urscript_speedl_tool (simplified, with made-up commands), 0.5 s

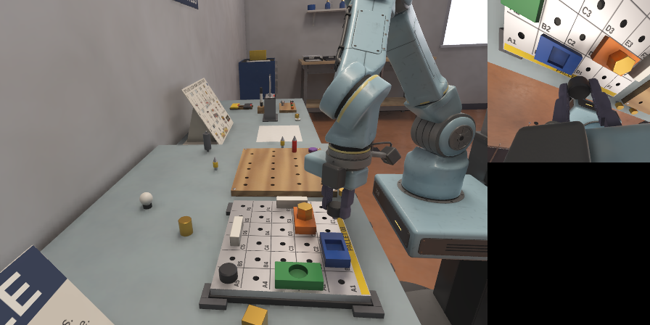R 159 279 441, 0 100 1, -57 -1 82, 28. Base. Camera 359, -2 38 92, 100 5 0

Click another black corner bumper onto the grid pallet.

speedl(in_tool([0.131, -0.140, 0.051, 0.01, 0.00, -0.13]), a=5)
rq_move(190)
set_base([0.000, 0.000, 0.000])
